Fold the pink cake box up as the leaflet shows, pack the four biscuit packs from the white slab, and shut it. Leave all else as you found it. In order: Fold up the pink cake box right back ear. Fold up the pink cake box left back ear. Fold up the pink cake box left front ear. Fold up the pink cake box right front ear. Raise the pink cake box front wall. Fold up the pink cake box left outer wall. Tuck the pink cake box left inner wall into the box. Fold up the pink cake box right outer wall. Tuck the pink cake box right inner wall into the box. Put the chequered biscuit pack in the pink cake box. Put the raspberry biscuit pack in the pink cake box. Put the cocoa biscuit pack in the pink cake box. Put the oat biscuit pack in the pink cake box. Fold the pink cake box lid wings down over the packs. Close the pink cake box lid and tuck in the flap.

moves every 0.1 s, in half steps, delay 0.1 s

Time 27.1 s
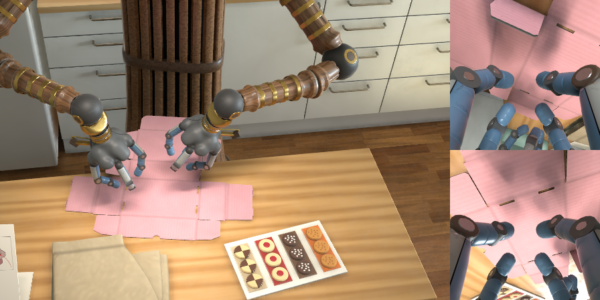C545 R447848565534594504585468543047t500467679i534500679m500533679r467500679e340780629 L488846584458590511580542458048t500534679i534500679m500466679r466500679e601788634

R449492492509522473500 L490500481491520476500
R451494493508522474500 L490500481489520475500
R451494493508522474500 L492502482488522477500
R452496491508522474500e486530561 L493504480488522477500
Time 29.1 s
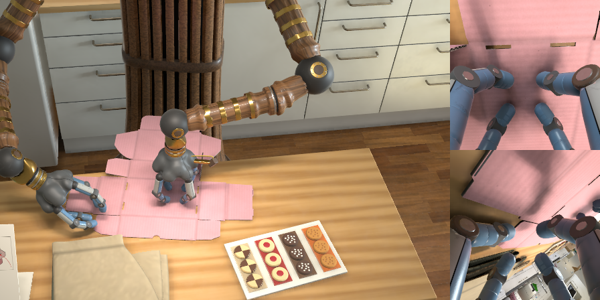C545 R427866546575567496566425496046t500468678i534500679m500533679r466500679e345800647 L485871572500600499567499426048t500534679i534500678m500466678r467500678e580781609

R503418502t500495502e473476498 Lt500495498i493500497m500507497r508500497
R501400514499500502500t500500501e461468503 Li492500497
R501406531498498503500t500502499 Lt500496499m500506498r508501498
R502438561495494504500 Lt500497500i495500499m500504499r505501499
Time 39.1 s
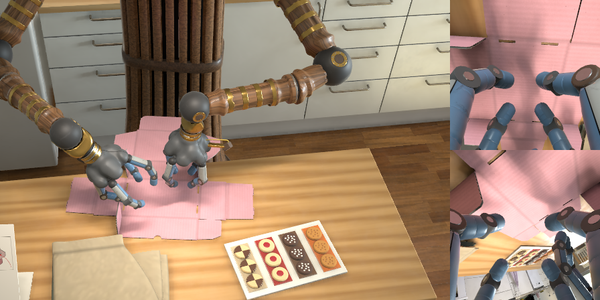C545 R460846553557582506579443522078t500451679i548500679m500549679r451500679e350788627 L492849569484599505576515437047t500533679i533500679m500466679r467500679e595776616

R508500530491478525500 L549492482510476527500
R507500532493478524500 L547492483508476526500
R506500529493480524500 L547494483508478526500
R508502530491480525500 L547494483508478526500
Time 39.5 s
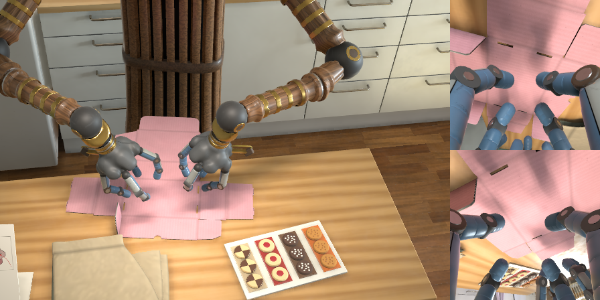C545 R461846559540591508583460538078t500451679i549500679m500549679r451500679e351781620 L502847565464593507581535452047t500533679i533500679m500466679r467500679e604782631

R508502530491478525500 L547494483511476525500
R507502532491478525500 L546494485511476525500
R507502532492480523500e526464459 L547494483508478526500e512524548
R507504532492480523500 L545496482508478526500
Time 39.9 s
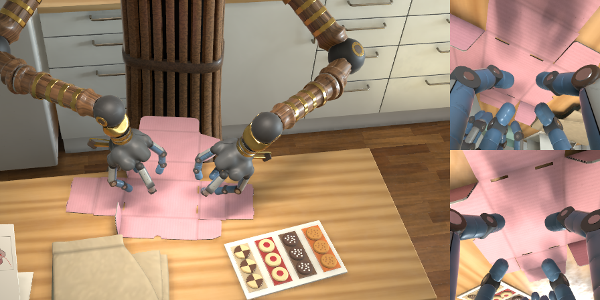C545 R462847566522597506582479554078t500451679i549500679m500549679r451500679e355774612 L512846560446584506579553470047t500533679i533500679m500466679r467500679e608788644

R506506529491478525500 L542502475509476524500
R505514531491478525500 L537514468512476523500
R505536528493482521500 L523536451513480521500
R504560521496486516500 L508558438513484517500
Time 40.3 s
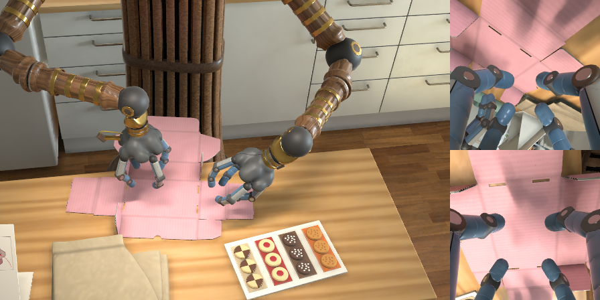C545 R463851572504600501575497567078t500451679i549500679m500549679r451500679e362770605 L520849552431572502571569489047t500533679i533500679m500466679r467500679e605794649

R500580512 L495576444512488511500e452518454
R497586505499498502500 L488582461508490507500e456516461
R498570503 L489564482e467514477
R500546504 L495538497498498499500e481510489
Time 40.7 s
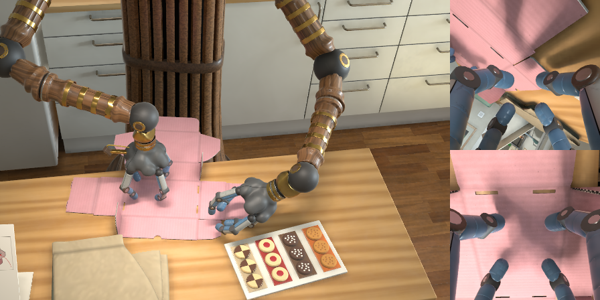C545 R463869573500600500572500569078t500451679i549500679m500549679r451500679e367776607 L519865543425567503567575498047t500533679i533500679m500466679r467500679e596798641

R499528506 L498514503498498499500
R498524503
R498524503t500501500 Lt500503501
Rm500501501
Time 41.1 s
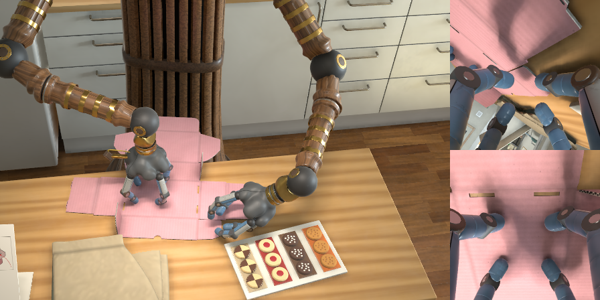C545 R464871573500600499572500569078t500450679i549499678m500548678r451499678e368777607 L519866543425567502567575498045t500532678i533500679m500466679r467500679e596799641

Rt500502500i498501500m500498500r503501500 L498502499
Rt500505499i493501499m500493499r507501499 Lt500504502
Rt500507498i491500498m500491498r510500498 L497500501t500505502
L489498503t500506503
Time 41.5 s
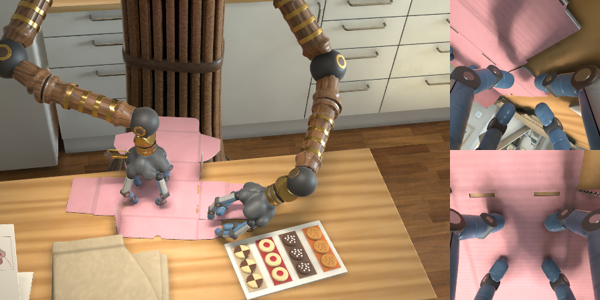C545 R464871573500600499572501569075t500451678i545500677m500546677r455500678e368777607 L519867543426567502567574499045t500531678i533500679m500466679r467500679e596799641

L481498505500498500500t500506503
Rt500504500i499500501m500498501r501500500 L476498505t500506503
Rt500503500i502500501m500500501r497500501 L477498503t500506502
Rt500502501i504500502m500502502r496500501 L479496504t500505502
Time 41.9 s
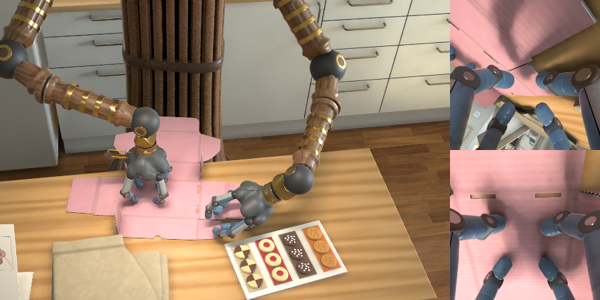C545 R463871573499600499572502569070t500452678i541499676m500541676r460500676e368777607 L517866543426568500568574499049t500535679i533500679m500466679r467500679e596799642

Rt500502501m500504502r495500502 L482492503
Rt500501501i505501502r494500502 L482484503
Ri506501502m500505503r494500502 L481476505t500499500
L477468503t500494498
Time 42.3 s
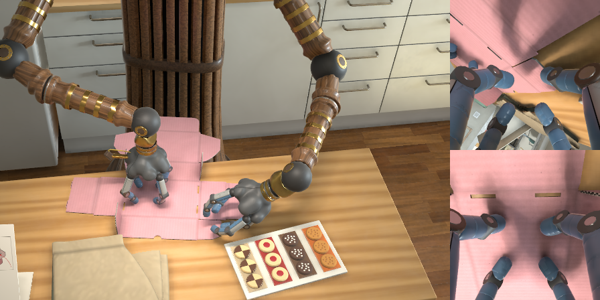C545 R463871572499600498573502569070t500452678i541500677m500541676r459500677e368777607 L515863543427568501568573499057t500544682i533500679m500466679r467500679e596799642

Rt500500501m500506503r494500502 L470464504t500491497e502492492
Ri506500502r494500502 L460464505500500504500t500488496e501492491
L450470506t500487496
L440482507t500488497
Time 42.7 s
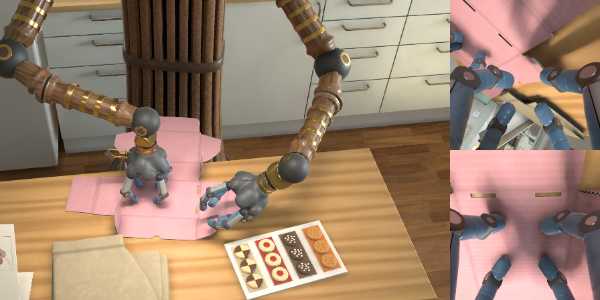C545 R463871573499600499573502569069t500452678i542500677m500541676r458499677e368777607 L511854543428569499569572499047t500533678i533500679m500466679r467500679e598796641

L434492506t500495500
L434498506t500504504
L439502506t500511506
L440510505t500515508e478508483
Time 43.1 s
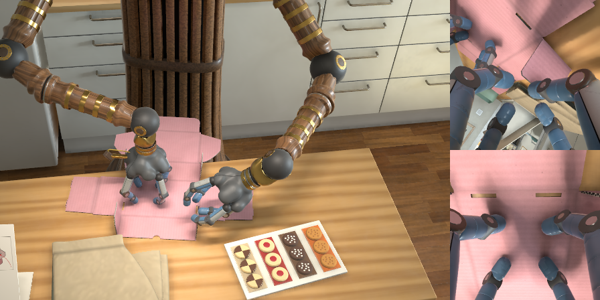C545 R463871573499600499573502569069t500453678i542500677m500541676r457500677e368777607 L498852543426567500567574499033t500519673i533500679m500466679r467500679e594798638

L442520504t500518508
L450528503500500504500t500517506
L459530504500500507500
L467534502500500507500t500506501
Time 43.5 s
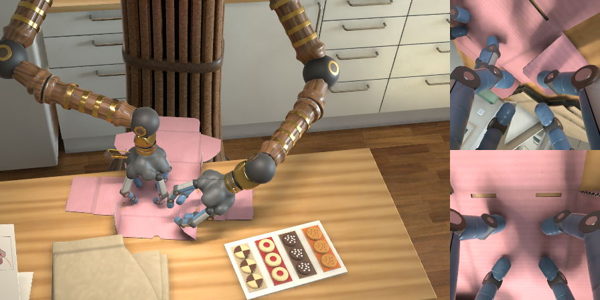C545 R463871573499600499573502569069t500453678i542500677m500541676r457500677e368777607 L488858544424565501565576499052t500539681i533500679m500466679r467500679e588801636

Rm500507502 L476536502499500506500t500502500
L487528502t500499500
L496510502t500499500
L509468501501498498500e516486496
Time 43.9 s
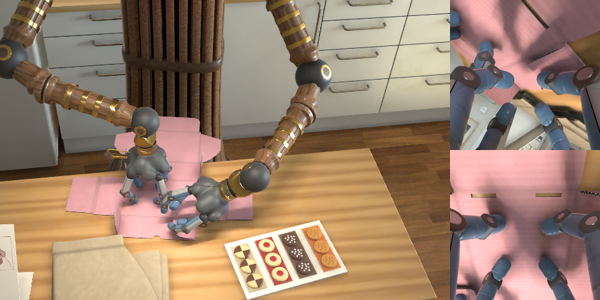C545 R463871573499600498573502569070t500453678i542500677m500542676r457500677e368777607 L485863544423563501563577499048t500534679i533500679m500466679r467500679e585804636

L523428500t500506501i503500500m500497499r497500500e534472492
L527422493500500500500t500510500i509500500m500491500r491500500e531470490
L521438487500502504500t500512499i514500500m500486500r486500500e515478486
L515446481500502507500t500508499i513500500m500487500r487500500e508482482
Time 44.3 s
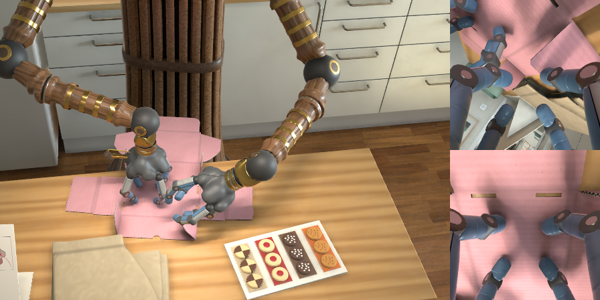C545 R463871573499600498573502569070t500453678i542500677m500542676r457500677e368777607 L490849542422563500563578499067t500545680i541500679m500459679r460500679e591799635

L514450476500500507500m500492500
L513462466499500509500
L513476457501500510500
L511492449500500512500
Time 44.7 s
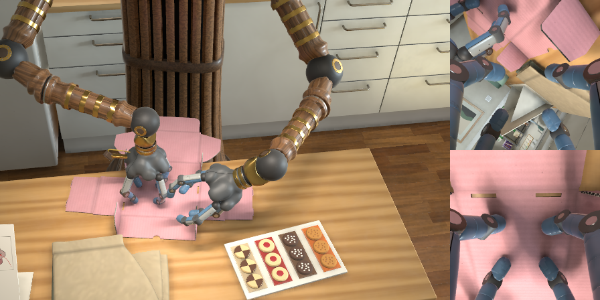C545 R463871573499600498573502569070t500453678i542500677m500542676r457500677e368777607 L493840535419558501558581500077t500549679i549500679m500452679r451500679e591795630

L507506447500500512500
L503524455500500512500
L498538467499498511500e465502473
L494548483499498511500e467510486
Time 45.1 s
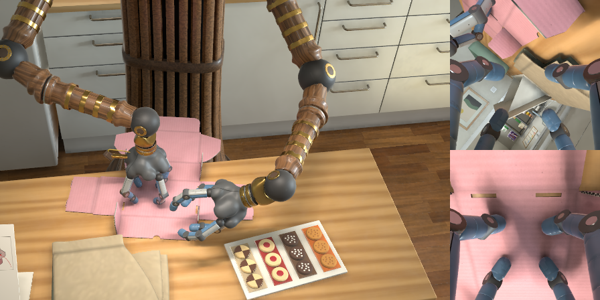C545 R463871572499600498573502569070t500453678i542500677m500542676r457500677e368777607 L494845525414551502551586500078t500549679i549500679m500452679r451500679e583795623

L492552498498498508500e469516494
L488554514
L490548522
L494528515500500500500
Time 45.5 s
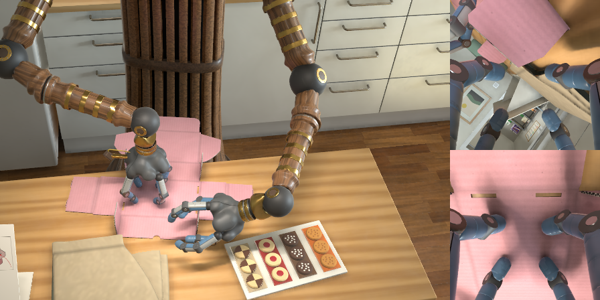C545 R463871573499600498573502569070t500453678i542500677m500542676r457500677e368777607 L492856526412547501547588499078t500549679i549500679m500452679r451500679e578799625

hold
L500500500
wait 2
L499498502
hold
L497498501
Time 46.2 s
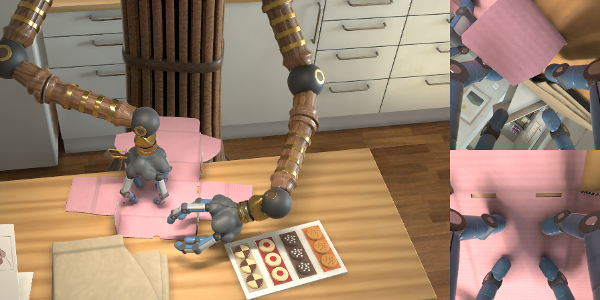C545 R463871573499600498573502569070t500453678i542500677m500542676r457500677e368777607 L492857527412547501547588499078t500549679i549500679m500452679r451500679e578800625

hold
hold
hold
L498500515
L496496528500502500500
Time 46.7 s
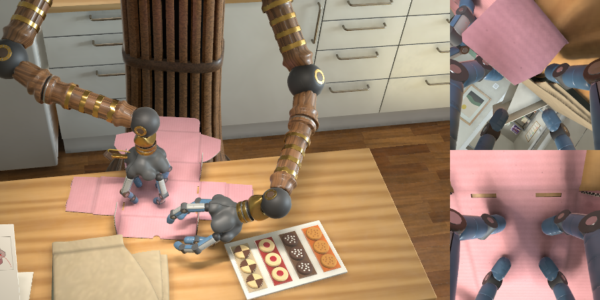C545 R463871572499600498573502569070t500453678i542500677m500542676r457500677e368777607 L491857527412547501547588499078t500549679i549500679m500452679r451500679e578800626

L495486529
L495476525
L497468526e519500515
L494464531502500504500e519502520
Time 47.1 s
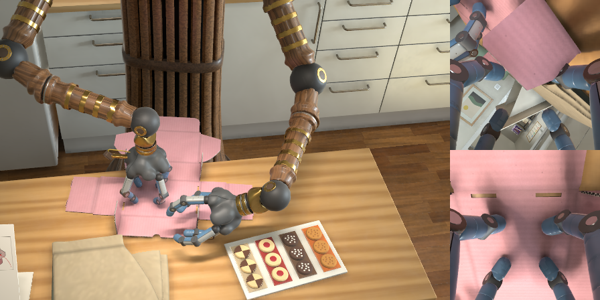C545 R463871573499600499573502569070t500453678i543500677m501542676r457500677e368777607 L491853532412547501547588498078t500549679i549500679m500452679r451500679e582802631

L494464535502500508500
L496468539501500510500
L494472543502500508500
L492478546503500506500
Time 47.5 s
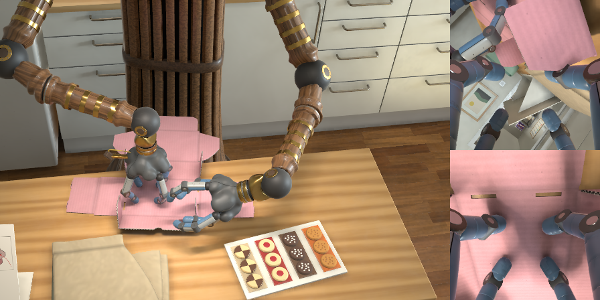C545 R464871573499600499572502569070t500453678i543500677m502543676r457501677e368777607 L490845539410543501543590498077t500548679i549500679m500452679r451500679e585805639

L494484547502500508500t500501500e504520537
L495490550504500509500e502522540
L495496553504500509500e497524542
L494502552504502509500t500504500
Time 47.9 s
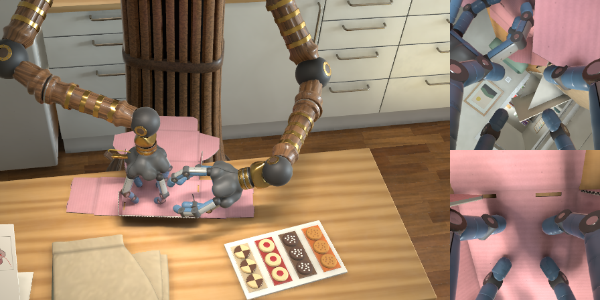C545 R464871573499600499572502569070t500453678i543500677m502543676r457501677e368777607 L490841549408539501539592498075t500546678i549500679m500452679r451500679e586810649

L494506547t500505501
R499516502i505500502r495499502 L493510540503500506500t500506501
R504494493t500498501r494499502 L494510527t500507501
R509464484501500498500t500497501i506500502m498506503r493499502 Lt500507502
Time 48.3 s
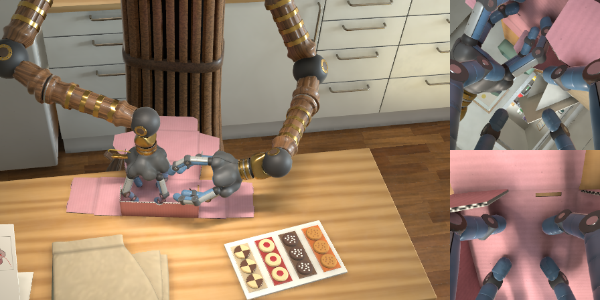C545 R464871573499600499572501569071t500453678i544500677m501544677r457501677e369777606 L489842558406535501535594499074t500545678i549500679m500452679r451500679e584814657

R503426483492500498500m499504501e488462484 Lt500508502
R494404490482500499500e471452486 Lt500509502
R488412481475500499500e474456490 Lt500510502
R489430466475500499500
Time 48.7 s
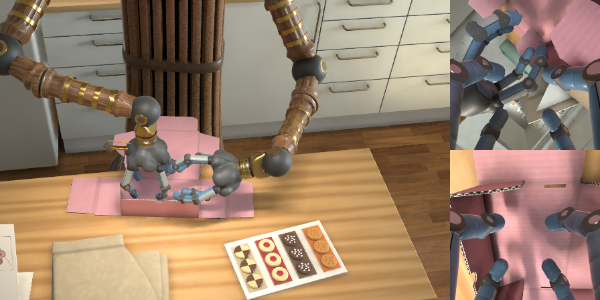C545 R464855568500600490572507569079t500451679i549500679m500550679r451500679e364768604 L489842558406535502535594499074t500546678i549500679m500452679r451500679e585814657

R494460450477500500500 Lt500510502
R496492442481500501500 Lt500509502
R498530460 Lt500509502
R498556480496500500500t500498500i503500500m500502500r497500500
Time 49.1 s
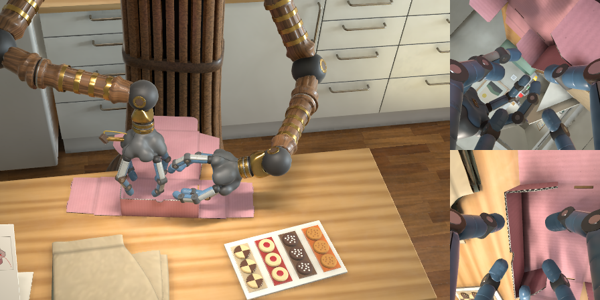C545 R463849557500597475572518567080t500451679i549500679m500550679r451500679e364766603 L489841558406535502535594499076t500548679i549500679m500452679r451500679e585814657

R500568500 Lt500509502
R499566511r498500500 Lt500510502
R500556516e508526509
R499546513e508518507
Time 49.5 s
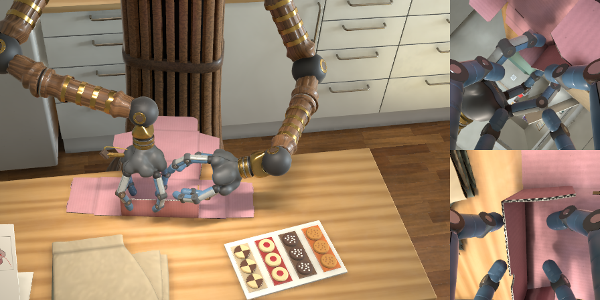C545 R463863557499597474572518567083t500449679i552500679m500552679r448500679e366772605 L489841558407536502536593500077t500548679i549500679m500452679r451500679e585814657

R499538509
R499532506 L500504504499500502500
R497524501 L511482520499500495500
L521462540500502488500e537488524
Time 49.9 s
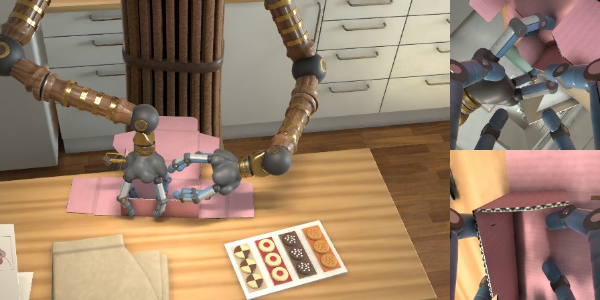C545 R463869559500597475572518567082t500448679i550498677m498549677r448500679e367774606 L489841559407537501537593499082t500553680i549500679m500452679r451500679e586814659

Ri503503503m503503503 L518468566501502489500t500497499e534494549
Rm503504503 L509490588501500494500t500493498e515510575
R496520500i503503503 L504502597500502496500t500492498e522504582
Ri504503503m503505503 L505504600500502496500e546482572
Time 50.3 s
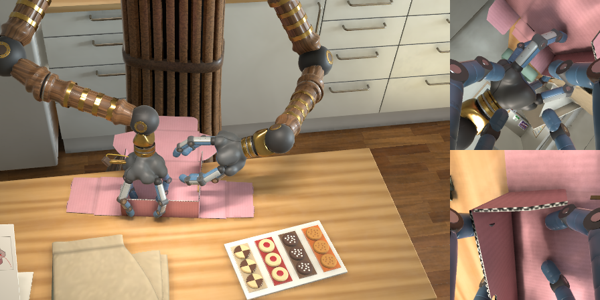C545 R463869558500597476572517568083t500447679i550498677m499549677r448500679e367774606 L493836575410543500543590500081t500552679i549500679m500452679r451500679e592814674

Rt500503499i504504503 L507506601500502496500t500498500e548474573
Rm504506503 L506508602500504496500e561458567
Ri505504504 L501522599502504497500e579436547
R497522501i505505504m505507504 L499542594e584422530
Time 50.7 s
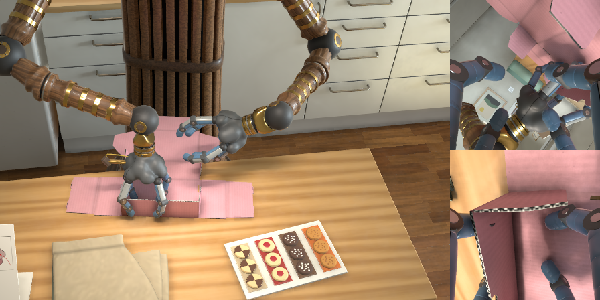C545 R463869558500597477572516568083t500448679i550499678m498550678r448500679e367774606 L494838596411546500546589499078t500549679i549500679m500452679r451500679e606804690

Ri506505504 L496560583e573426514
L496570571e558436496
Rt500503500i507505504m505508503 L494566543e538456473
Rm505509503 L492554509e518478457
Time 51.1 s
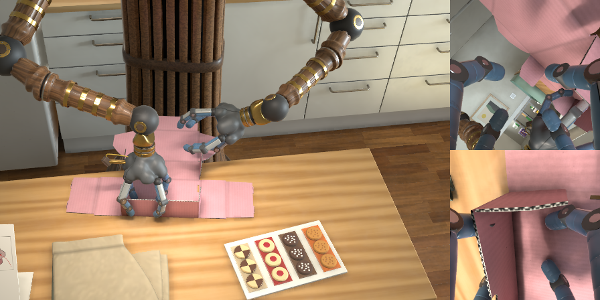C545 R463868558500597477572516568082t500448679i550499678m499550679r448500679e367774605 L493851613411546501546589499078t500549679i549500679m500452679r451500679e618791690

Ri507506504m506509503 L494534494e506492465
Rt500503499i508506503m506509503 L498514496
Rm506509503
Rm506510503
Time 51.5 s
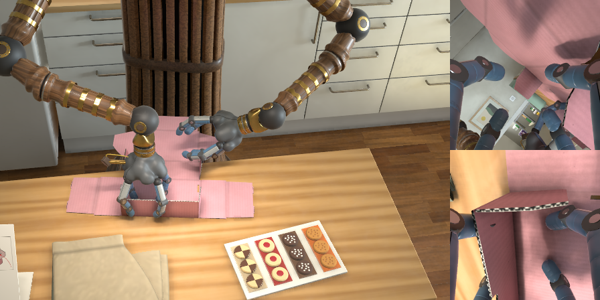C545 R463868558500597477572516568082t500448679i551499679m499550679r448500679e367774605 L492857613411546502546589499078t500549679i549500679m500452679r451500679e619791686

Ri508506503
L496500491498498499500
L494500483500496500500
Ri509506503m506511503 L494488478
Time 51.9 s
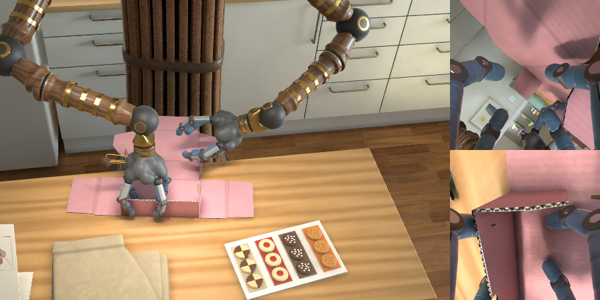C545 R463868558500597477572516568082t500449679i551500679m500550679r448500679e367774605 L492857611412547501547588499078t500549679i549500679m500452679r451500679e618791685

L497474477
L500466477
L500466472
Rm506512503 L499468465502498501500
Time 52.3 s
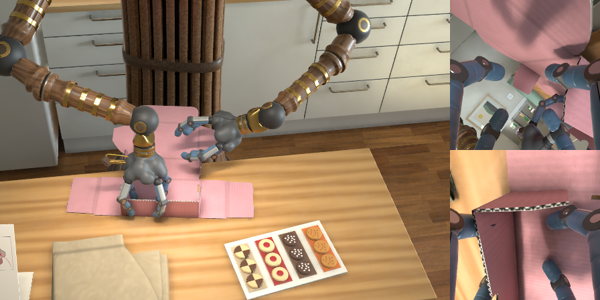C545 R463868558500597477572516568082t500449679i551500679m500551679r448500679e367774605 L492852607412547501547588501078t500549679i549500679m500452679r451500679e619790681

Rt500502499i510506503m507512502 L499468458507496504500
L500472452515492506500
Rt500501500i510505503 L502478444524488507500e491502463
Rm508513503 L503484439529486510500e487506458
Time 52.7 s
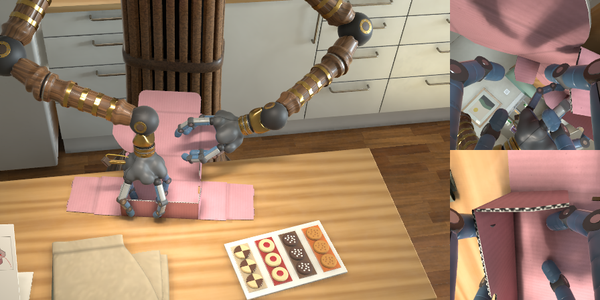C545 R463868558499597476572517567082t500449678i551501678m499551678r448500679e367774605 L492845598410544501544589513076t500548678i549500679m500452679r451500679e619789675

Ri511505504 L501490438531486511500
Rm508513503 L502498441531486511500
L503504442529486510500t500503501
L503510446526488510500t500505501
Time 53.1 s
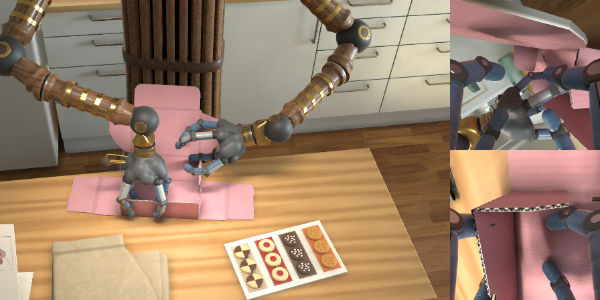C545 R463868558499597476572517567083t500448679i551501678m499551678r448500679e367774605 L493843586408538501535585540074t500545678i549500679m500452679r451500679e615791666

Ri512504504m509513503 L501512450524490511500t500506502e474520469
Rm509514503 L502516457524490511500t500507502
L504518465522490510500t500508502
Rm509514503 L501518475520492509500t500509502
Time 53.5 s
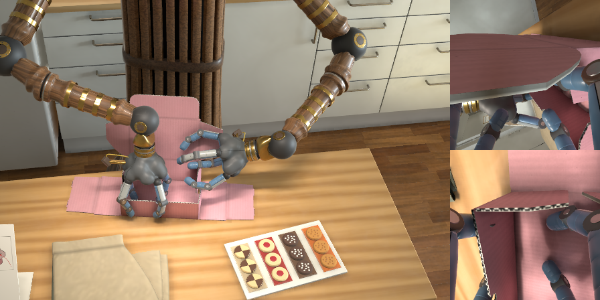C545 R463868558499597476572517567083t500448679i551501678m499551678r448500679e367774605 L494844575405532501526576560073t500545678i549500679m500452679r451500679e611793660

Ri512504504 L496516484518494508500t500510502
Ri513504504 L493516489t500510502r498501501
Rm510515503 L492516493499498502500t500509502r494503502
R500512504496498500500i514504504 L495516497496500502500r491504502
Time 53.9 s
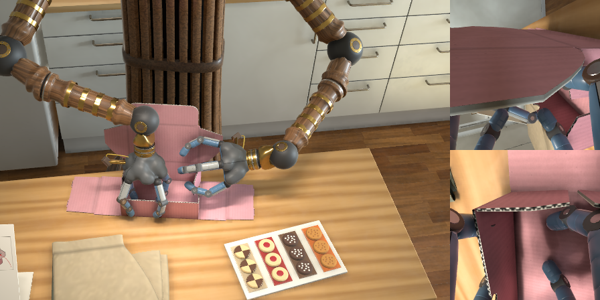C545 R463868558499597476572517567083t500448679i551500678m499551678r448500679e367774605 L493845572404529501521570568076t500547679i549500679m500452679r459497677e609794658

R501494503496496500500i507503503m507509503r502500500 Lt500509501r489505502
R499460497t500503499i498500500m500498500r505500499 Lt500510501r488506502
R498424487t500507498i486498495m495486496r511500497 Lr486507502
R491408488t500514496i474497491m495472491r520500493 Lt500510502r484508503
